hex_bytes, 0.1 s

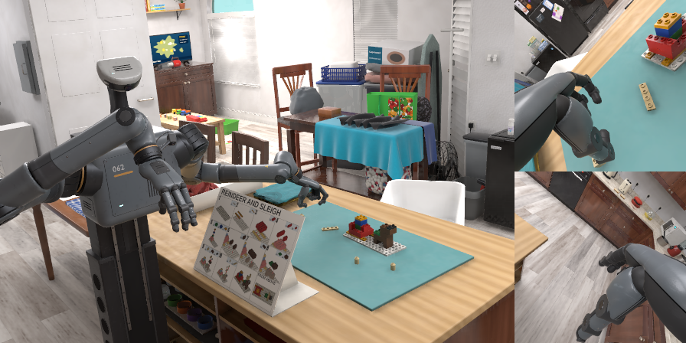R -225 454 1151, 0 100 0, 63 0 -78, 96, tips 17 -13 122, 29 106 123, 6 107 125, -18 107 121. L 157 775 1964, 0 100 0, -92 0 -38, 28, tips 17 -16 108, 27 -76 109, 6 -44 75, -13 -40 67. Base. Camera 862, -2 30 95, 100 8 0

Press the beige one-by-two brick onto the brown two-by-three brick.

80080080080080080000080080080080080080080080080080080080071484083C80180C72AB58800800800800800800800800800800800800800800800
